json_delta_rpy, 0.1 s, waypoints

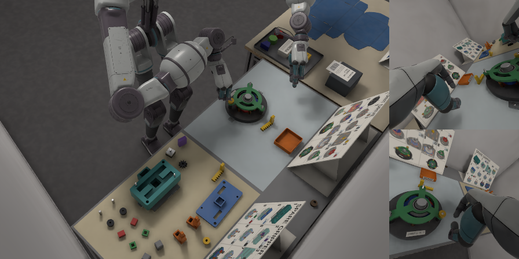R 462 -22 950, 1 -1 -100, 91 -42 2, 4, tips 24 41 134, 27 75 136, 9 54 89. L 618 261 969, 35 -32 -88, -65 59 -47, 18, tips 22 -31 153, 23 -85 155, 9 -54 92. Base. Camera 1150 -829 2249, -40 38 -83, 66 75 3

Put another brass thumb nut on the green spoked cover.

{"right": {"position": {"x": 52.1, "y": -59.3, "z": 26.5}, "rotation": {"roll": 0.0, "pitch": 0.2, "yaw": -4.6}, "grip": 0.18, "thumb": {"thumb_x": 0.0, "thumb_y": -12.1, "thumb_z": -0.1}, "index": {"index_x": -1.2, "index_y": 12.1, "index_z": -0.3}, "middle": {"middle_x": 0.0, "middle_y": 0.1, "middle_z": 3.9}}, "left": {"position": {"x": -0.8, "y": -0.3, "z": -0.9}, "rotation": {"roll": 0.2, "pitch": 0.3, "yaw": -0.5}, "thumb": {"thumb_x": 0.1, "thumb_y": 0.2, "thumb_z": 0.0}, "index": {"index_x": -0.5, "index_y": -1.5, "index_z": -0.2}, "middle": {"middle_x": 0.0, "middle_y": 0.5, "middle_z": -0.1}}, "base": {"forward": -0.2, "left": 0.1, "turn_left": 0.0}}
